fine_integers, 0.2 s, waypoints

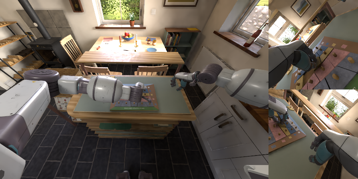R 620 -329 145, 5 1 -100, 90 42 5, 26, tips 21 35 153, 33 81 154, 9 82 155. L 623 -28 62, 26 14 -95, -94 28 -22, 0, tips 22 -48 153, 34 -68 155, 9 -69 155. Base. Head 0 49. Camera 136 1 663, 66 0 -75, 0 -100 0
61984,-32932,14533,16648,26191,594,2640,2148,3458,15297,3341,8101,15443,934,8174,15488,62338,-2795,6205,-17287,22563,-695,17,2181,-4833,15346,3405,-6843,15464,942,-6936,15497,0,0,0,15,8495

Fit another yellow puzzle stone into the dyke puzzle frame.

61974,-32978,14520,16652,26191,596,2614,2147,3483,15291,3338,8096,15445,932,8169,15492,62221,-2863,5995,-17380,22693,-669,0,2178,-5415,15184,3339,-6589,15378,915,-6551,15343,3,2,1,10,8478
